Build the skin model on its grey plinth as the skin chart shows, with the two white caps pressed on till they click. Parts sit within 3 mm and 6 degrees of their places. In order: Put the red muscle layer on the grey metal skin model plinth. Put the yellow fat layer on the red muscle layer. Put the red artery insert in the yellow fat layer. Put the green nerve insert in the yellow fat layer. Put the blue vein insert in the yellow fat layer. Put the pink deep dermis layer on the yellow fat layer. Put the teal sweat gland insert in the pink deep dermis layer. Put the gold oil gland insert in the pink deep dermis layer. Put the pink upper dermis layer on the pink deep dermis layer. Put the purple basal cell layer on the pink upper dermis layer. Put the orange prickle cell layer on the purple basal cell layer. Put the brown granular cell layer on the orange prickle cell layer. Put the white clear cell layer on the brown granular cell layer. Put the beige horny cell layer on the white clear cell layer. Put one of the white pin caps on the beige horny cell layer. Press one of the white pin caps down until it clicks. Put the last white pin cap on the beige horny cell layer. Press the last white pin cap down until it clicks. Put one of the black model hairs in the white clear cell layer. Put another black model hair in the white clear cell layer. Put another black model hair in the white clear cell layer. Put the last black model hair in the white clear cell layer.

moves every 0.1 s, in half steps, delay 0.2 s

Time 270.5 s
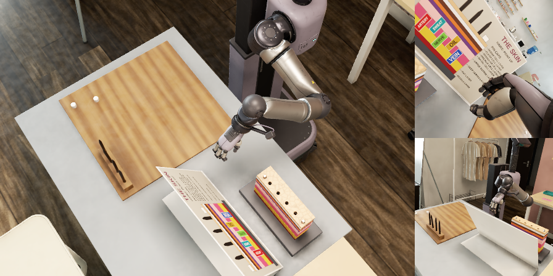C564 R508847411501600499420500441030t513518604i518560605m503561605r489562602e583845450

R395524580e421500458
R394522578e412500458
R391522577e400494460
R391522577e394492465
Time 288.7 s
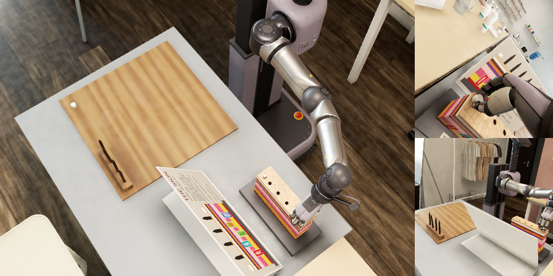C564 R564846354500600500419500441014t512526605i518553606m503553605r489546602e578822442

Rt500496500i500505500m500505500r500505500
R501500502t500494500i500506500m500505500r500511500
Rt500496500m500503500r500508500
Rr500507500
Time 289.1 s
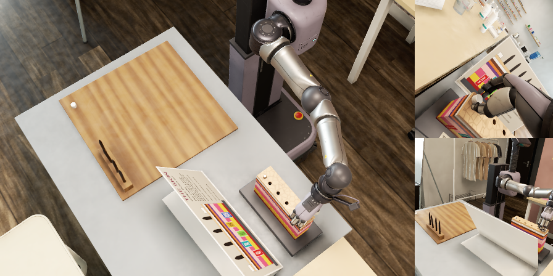C564 R564846354500600500419500441022t512522605i518557606m503557605r489551602e578822442

hold
hold
hold
Ri500499500
hold
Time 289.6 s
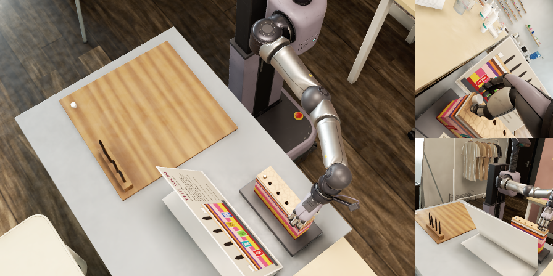C564 R564846354500600500419500441028t512519605i518560606m503560605r489560602e578822442

hold
R498466505
R492438511t500499500i500502500m500502500r500501500
R471426531500502500500e514484509
R446438556500504500500m500501500e534512523
R425468577500506500500
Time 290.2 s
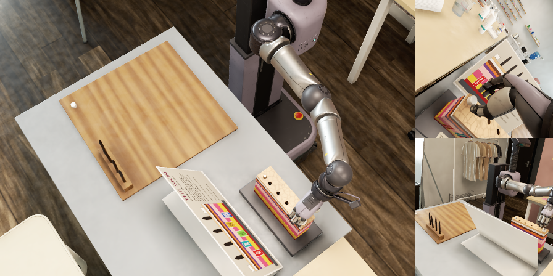C564 R563840355500600500419500441029t512518605i518560606m503561605r489561602e577819442

R413498588
R407518594501506502500e545550538
R404524593501506502500e533548532
R403524591501506502500e522540525
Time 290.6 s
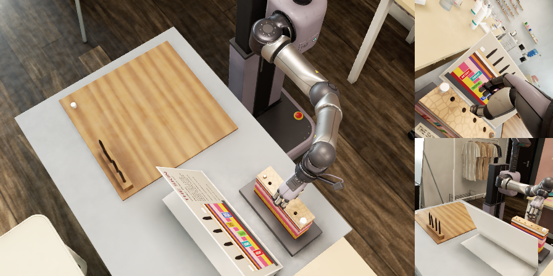C564 R550835367501600499418500443030t512518605i518561606m503561605r489561602e585823447

R401524590501506502500e510536515
R400524589501506502500e502532508
R400524589e496526502
R398524585500506500500e491520496
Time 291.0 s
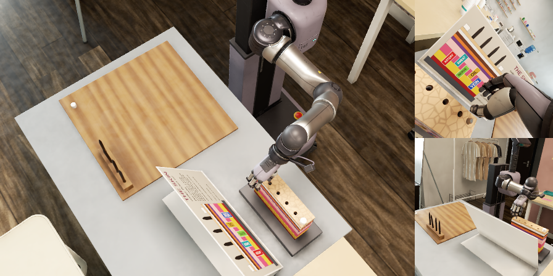C564 R533840383500600499416500446030t512518605i518561606m503561605r489561602e590830452

R398524585501506502500e483516489
R399524582501506502500e475512482
R398522581501506502500e470510477
R394524578500506500500e459508469
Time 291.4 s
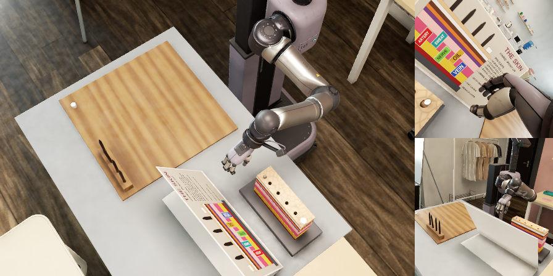C564 R515845398500600499414500448030t512518605i518561606m503561605r489561602e588834452

R393524576500506500500e449504463
R392524575500506500500e440500459
R392524575501506502500e429502458
R391522573501506502500e424500459
